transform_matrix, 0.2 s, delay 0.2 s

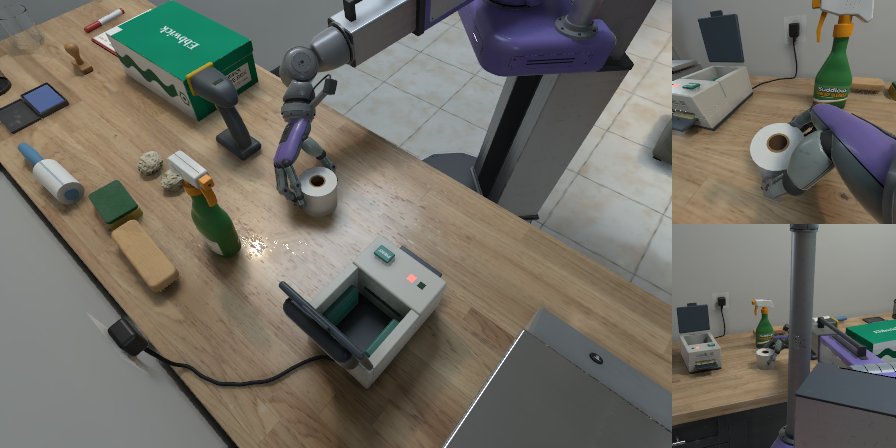R 545 514 42, -46 47 -75, 71 70 0, 70, tips 15 5 122, 21 92 122, 4 88 123, -12 86 119, -28 87 105. Camera 511 1017 643, 0 -57 -82, -100 4 -3
matrix: -0.524 0.715 -0.464 0.545 0.536 0.700 0.473 0.514 0.662 -0.001 -0.749 0.042; gripper: 0.070; thumb: 0.015 0.005 0.122; index: 0.021 0.092 0.122; middle: 0.004 0.088 0.123; ring: -0.012 0.086 0.119; little: -0.028 0.087 0.105

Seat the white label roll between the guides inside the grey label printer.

matrix: -0.620 0.715 -0.323 0.545 0.635 0.699 0.328 0.520 0.460 -0.002 -0.888 0.063; gripper: 0.054; thumb: 0.016 0.031 0.119; index: 0.021 0.080 0.123; middle: 0.004 0.079 0.122; ring: -0.012 0.083 0.119; little: -0.028 0.085 0.106
